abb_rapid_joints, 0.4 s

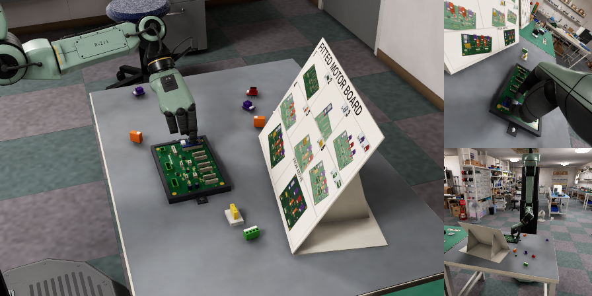R joints -4 -2 96 -40 -92 99, 486 -111 50, 13 -5 -99, -9 -100 4, 7, tips 21 38 148, 21 73 150, 8 54 76, -14 52 68. Torso joints 778. Base. Camera 160 -1238 819, 28 77 -57, 93 -36 -4
MoveAbsJ [-3.7,-1.8,95.8,-39.8,-92.3,98.8], vmax, fine, tool0;
g_MoveTo 7.1;
Set_thumb [20.5,37.5,148.1];
Set_index [21.3,73.5,150.0];
Set_middle [8.4,54.0,75.7];
Set_ring [-14.1,52.2,67.8];
Set_torso [778.0];
Set_base [0.0,0.0,0.0];

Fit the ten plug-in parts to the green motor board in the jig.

MoveAbsJ [-3.0,-2.5,101.9,-36.3,-84.6,78.2], vmax, fine, tool0;
g_MoveTo 13.4;
Set_thumb [19.4,33.8,148.1];
Set_index [20.3,78.5,150.0];
Set_middle [8.4,52.7,85.3];
Set_ring [-13.1,48.6,76.4];
